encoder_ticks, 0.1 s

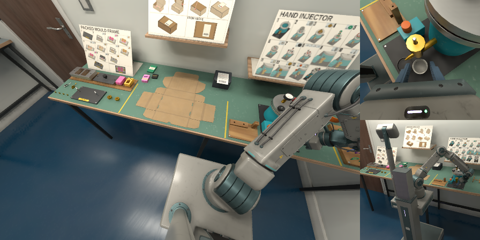R joints 27 51 -45 99 61 83 -158, 406 -343 23, 29 50 -82, 87 -50 0, 51. Torso joints 463. Base. Camera -10 168 634, 51 14 -85, 26 -97 0
2352,2626,1530,3169,2743,2990,245,51,463,0,0,2048

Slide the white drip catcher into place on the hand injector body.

2352,2625,1530,3168,2743,2991,246,32,463,0,0,2048
